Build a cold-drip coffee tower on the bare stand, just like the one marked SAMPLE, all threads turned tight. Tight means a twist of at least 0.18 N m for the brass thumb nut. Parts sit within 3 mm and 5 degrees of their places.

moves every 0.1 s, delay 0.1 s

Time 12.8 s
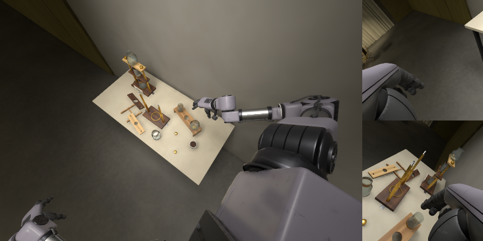C567 R531682344500600500419500559096t515488623i526605624m505606625r484606622l460602603e622602304 L349682214500600500581500441096t515512623i526395624m505394625r484394622l460398603e443637170

hold
R494504495500502500500t500503501i500497501m500496500r500496500l501497501
R484509487500505500500t500507501i499493501m500493500r501493500l501495503
R473515478500507500500t500510501i499490501m500490500r501490500l501493503
R468517474500508500500t500511500i499490500m500490500r501490500l501494503
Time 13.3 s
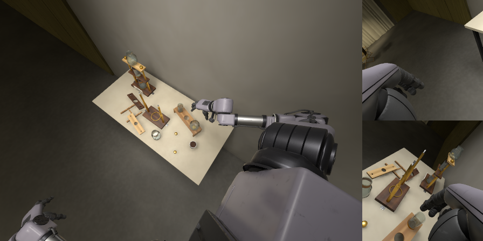C567 R527685341500600500422500563092t515493624i525599626m505601625r484601622l461598605e620613295 L349682213500600500581500441096t515512623i526395624m505394625r484394622l460398603e443637170

R465519472500510500500t500505500m500495500r500495500
R464519471500511500500t500511501i500495500m500497500r500495500l501495502
R465519472500510500500t500502500i500500499r500499500l500501499
R469517474500509500500t500501500i500501500r500497500l500500501
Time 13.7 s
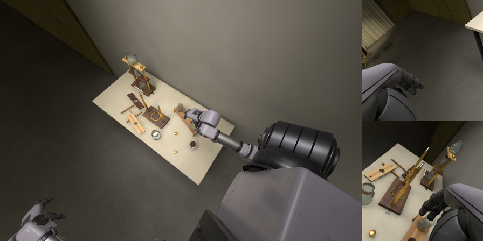C567 R513692329500600500432500573073t515505625i524591626m505594625r485592622l463591608e596641264 L349682214500600500581500441096t515512623i526395624m505394625r484394622l460398603e443637170

R477513481500506500500t500512500i500493501m500496500r500498500l500498501
R487507490500503500500t500500499i500498500m500498500
R496502497t500502500i500498500r500499500
Rt500494500i500502500m500499500
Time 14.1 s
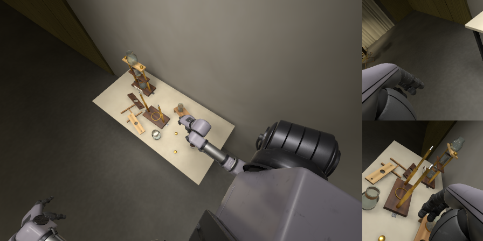C567 R504697323500600500437500578065t515509625i524588626m505591625r485590622l463590609e578647247 L349682213500600500581500441096t515512623i526395624m505394625r484394622l460398603e443637170

Ri500501500
Rt500497500 B501501500
B508504500
B519509500
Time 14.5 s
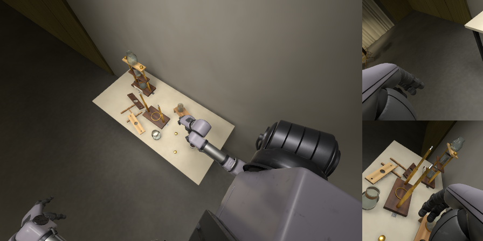C567 R505697323500600500437500578070t515505625i524589626m505590625r485590622l463590609e578647247 L349682213500600500581500441096t515512623i526395624m505394625r484394622l460398603e444637170

B531515500
B542521499
B550526499
B557529499
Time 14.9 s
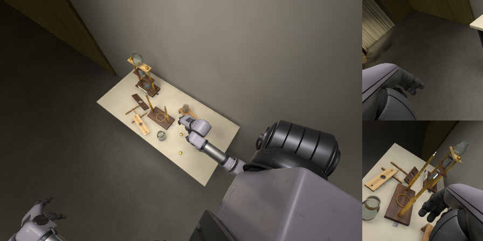C567 R505697322500600500437500578070t515504625i524589626m505590625r485590622l463590609e580647246 L349683213500600500581500441096t515512623i526395624m505394625r484394622l460398603e446637169

B559529500
B559529500
B556528500
B550526499
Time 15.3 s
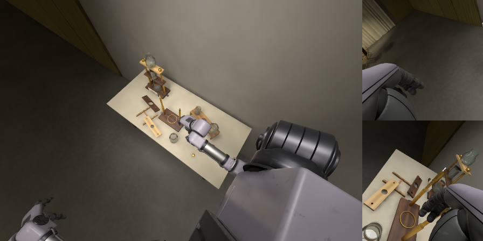C567 R504697323499600500437500578070t515504625i524589626m505590625r485590622l463590609e581647246 L349682214500600500581500441096t515512623i526395624m505394625r484394622l460398603e447637169

B542521499
B531516499
B520510500
hold
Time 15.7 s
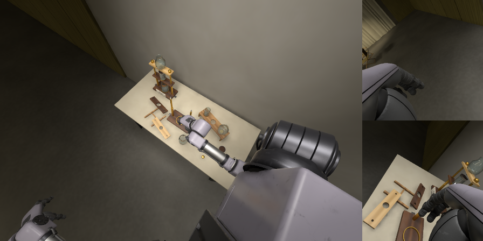C567 R504697323500600500437500578070t515504625i524589626m505590625r485590622l463590609e579647246 L349682214500600500581500441096t515512623i526395624m505394625r484394622l460398603e445637170

hold
hold
hold
hold
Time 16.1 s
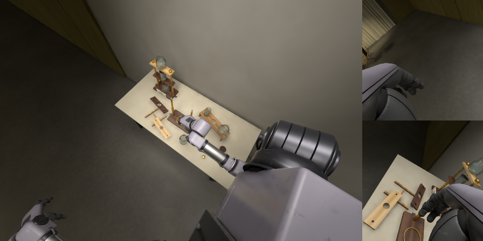C567 R505697322500600500437500578070t515504625i524589626m505590625r485590622l463590609e577647247 L349682213500600500581500441096t515512623i526395624m505394625r484394622l460398603e443637170

hold
hold
R500502500 L500501500
R500506500e500506500 L500505500e500506500
R500511500e500512500 L500512500e500512500
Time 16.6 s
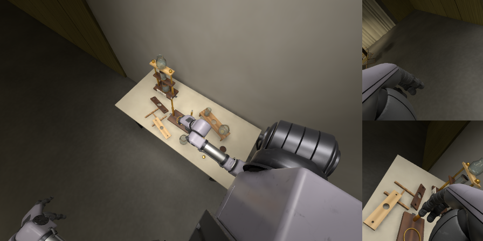C567 R505697323500600500437500578070t515504625i524589626m505590625r485590622l463590609e577647247 L349682213500600500581500441096t515512623i526395624m505394625r484394622l460398603e443637170

R500516500e500518500 L500517500e500518500
R500521500e500520500 L500521500e500521500
R500526500e500522500 L500526500e500522501
R500527500e500522500 L500528500e501523501
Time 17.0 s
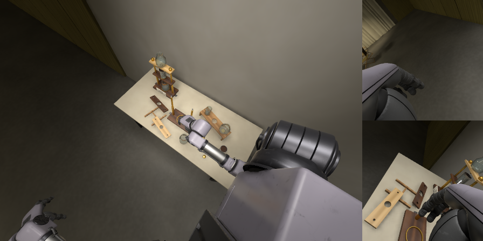C567 R505697323500600500437500578070t515504625i524589626m505590625r485590622l463590609e577647247 L349683214500600500581500441096t515512623i526395624m505394625r484394622l460398603e443637170

R500524500e500522500 L500524500e500522501
R500523500e500522500 L500522500e500522500
R500521500e500521500 L500521500e500521500
R500521500e500522500 L500521500e500522500
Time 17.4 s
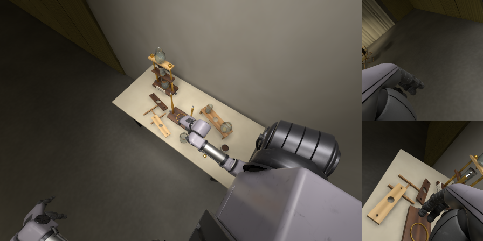C567 R505698323500600500437500578070t515504625i524589626m505590625r485590622l463590609e577647247 L349684213500600500581500441096t515512623i526395624m505394625r484394622l460398603e444637170

R500521500e500522500 L500521500e500522500
R500523500e500522500 L500522500e500523500
R500522500e500521500 L500522500e500522500
R500521500e500521500 L500521500e500522500
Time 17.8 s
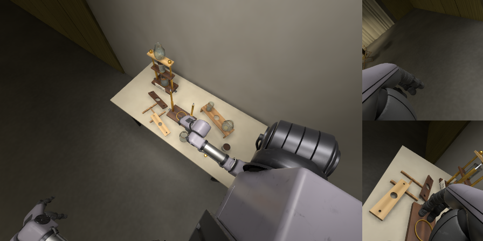C567 R505698323500600500437500578070t515504625i524589626m505590625r485590622l463590609e577647247 L349684213500600500581500441096t515512623i526395624m505394625r484394622l460398603e444637170

R500521500e500522500 L500521500e500522500
R500521500e500522500 L500521500e500522500
R500522500e500522500 L500523500e500522500
R500521500e500522500 L500521500e500522500
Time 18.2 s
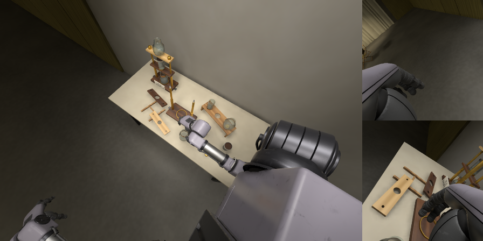C567 R505698323500600500437500578070t515504625i524589626m505590625r485590622l463590609e577647247 L349684213500600500581500441096t515512623i526395624m505394625r484394622l460398603e444637170

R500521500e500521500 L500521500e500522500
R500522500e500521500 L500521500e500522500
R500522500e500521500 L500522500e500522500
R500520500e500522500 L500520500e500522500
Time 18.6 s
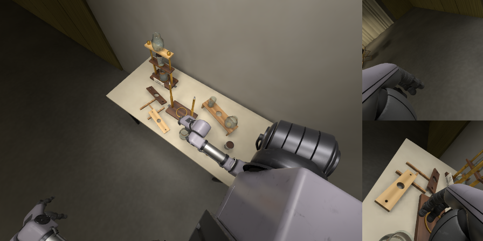C567 R505698323500600500437500578070t515504625i524589626m505590625r485590622l463590609e577647247 L349684213500600500581500441096t515512623i526395624m505394625r484394622l460398603e444637170

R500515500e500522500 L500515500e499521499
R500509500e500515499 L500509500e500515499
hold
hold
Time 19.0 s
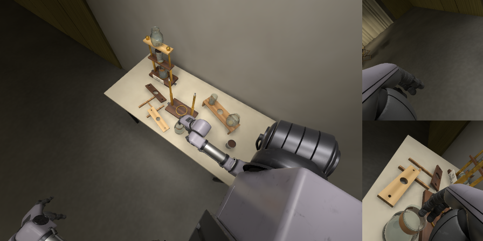C567 R505696323500600500437500578070t515504625i524589626m505590625r485590622l463590609e577647247 L349682214500600500581500441096t515512623i526395624m505394625r484394622l460398603e443637170

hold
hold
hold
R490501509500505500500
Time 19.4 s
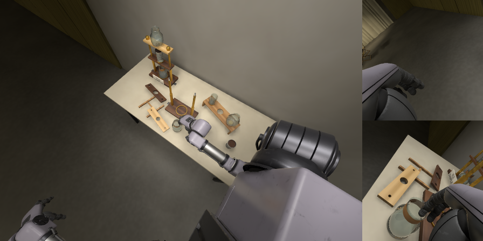C567 R505697323500600500437500578070t515504625i524589626m505590625r485590622l463590609e577647247 L349682213500600500581500441096t515512623i526395624m505394625r484394622l460398603e443637170

R480501517500511500500
R473500523500514500500
R474500522500514500500
R479500519500512499500
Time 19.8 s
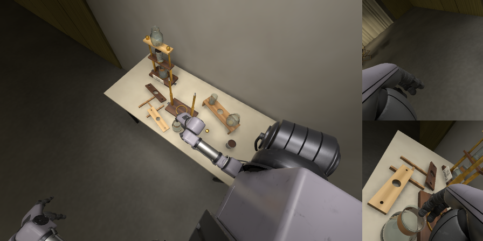C567 R498697328499600500447500585070t515504625i524589626m505590625r485590622l463590609e568649250 L349682214500600500581500441096t515512623i526395624m505394625r484394622l460398603e444637170

R484500515501509499500
R490500508501505500500
hold
R500500500
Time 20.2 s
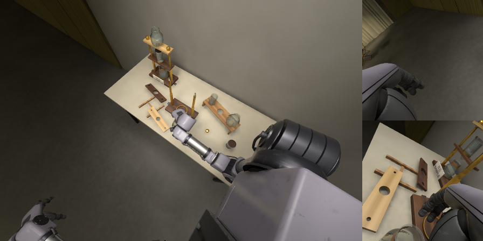C567 R491697334500600500459500591070t515504625i524589626m505590625r485590622l463590609e558651254 L349682214500600500581500441096t515512623i526395624m505394625r484394622l460398603e444637170

hold
hold
hold
R500513500
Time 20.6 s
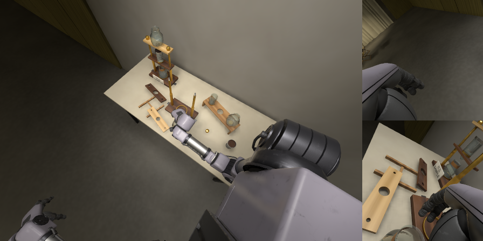C567 R491697335500600500459500591070t515504625i524589626m505590625r485590622l463590609e558651254 L349682214500600500581500441096t515512623i526395624m505394625r484394622l460398603e443637170

R500524500
R500527500
R500520500
R500512500
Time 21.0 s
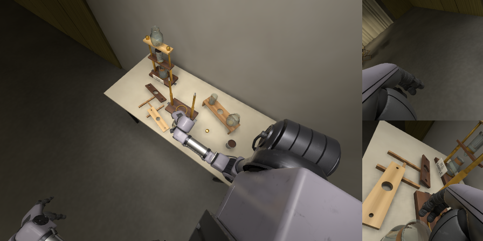C567 R491704335500600500459500591070t515504625i524589626m505590625r485590622l463590609e558651255 L349682213500600500581500441096t515512623i526395624m505394625r484394622l460398603e443637170

hold
hold
hold
R500501500t500502500i500497500m500497500r500497500l501497501
Rt500506500i499494500m500493500r501493500l501494501
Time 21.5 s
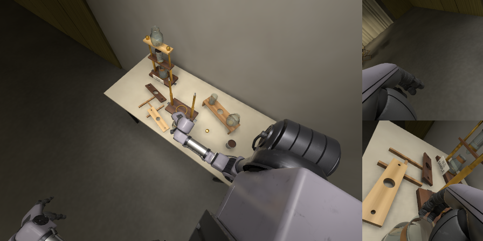C567 R491707335500600500459500591070t515504625i524589626m505590625r485590622l463590609e558651255 L349682213500600500581500441096t515512623i526395624m505394625r484394622l460398603e443637170

Rt500509500i499491500m500490500r501490500l502491500
Rt500510500i499490500m500489500r501490500l502490499
Rt500508500i500496500m500495500r500495500l500498499
Rt500503500i500496500m500496500r500496500l500498500
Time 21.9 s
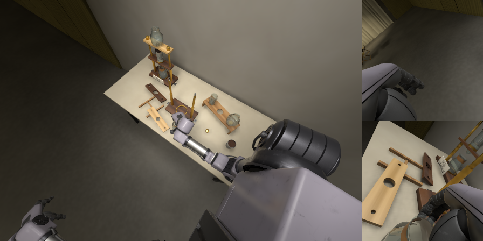C567 R491707335500600500459500591050t515514625i523578626m505578625r486578622l465578609e558651255 L349682213500600500581500441096t515512623i526395624m505394625r484394622l460398603e443637170

Rt500504499i500497499r500496500l501496500
Rt501517497i499490499m500494499r500495500l501494500
Rt502529493i499485497m500492498
Rt502526494
Rt502523495i499485497m500489497r500498500l500498500
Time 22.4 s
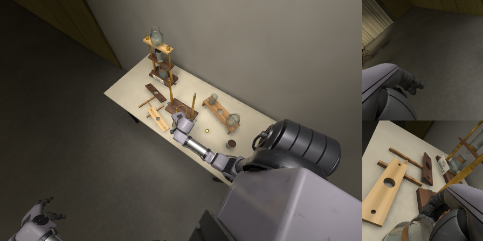C567 R491707335500600500459500591046t515517624i523577625m505578626r487573622l466574609e558651255 L349682213500600500581500441096t515512623i526395624m505394625r484394622l460398603e443637170

R500498501t502518497i499487498m500491498r500496500l501497500
R500488503500503500500t502515498i499489499m500492499
R500478508500507500500t502511499i499491499m500494499r500498500
R499478518500512500500t502509499i499493499
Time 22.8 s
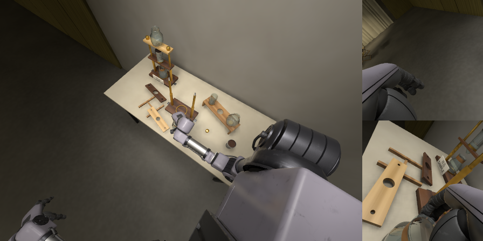C567 R491706335500600500460500592046t514516624i523577625m505577626r487570622l467571609e558651255 L349682213500600500581500441096t515512623i526395624m505394625r484394622l460398603e443637170

R499483527500516500500t501507499i500495499m500496499
R499487532500518500500t501506499i500496499
R500489530500519499500t501505499i500497499
R501491529500519499500t501506500i500497500
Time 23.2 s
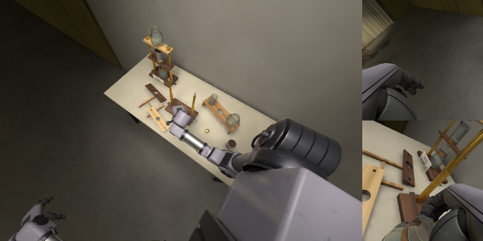C567 R491698344499600500480500598047t515514624i523576625m505577626r487569622l467570609e554651263 L349682214500600500581500441096t515512623i526395624m505394625r484394622l460398603e443637170

R503492529500519500500t500510499i500495500m500496499
R506493529500519500500t500513499i500494500
R510494529500519500500m500495499
R514496529500519499500t501510499
